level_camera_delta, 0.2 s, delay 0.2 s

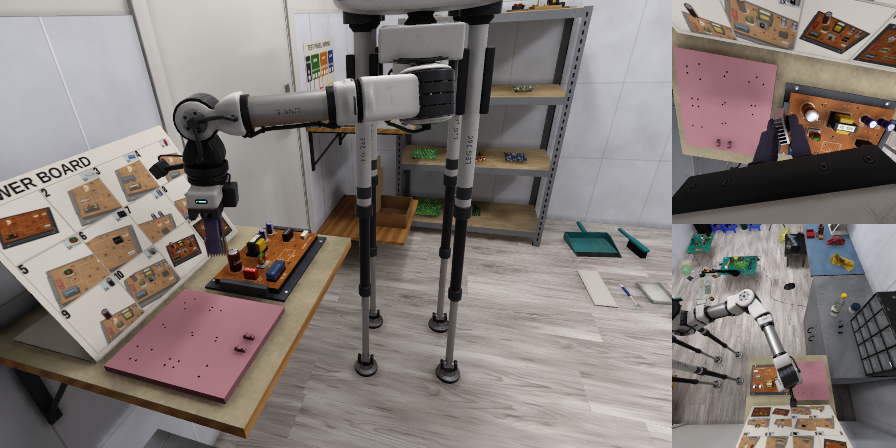R -238 341 591, -9 100 -1, -8 1 100, 16. Base. Camera 437, -3 47 88, 100 6 0

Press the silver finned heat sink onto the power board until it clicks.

R516500514501535501493
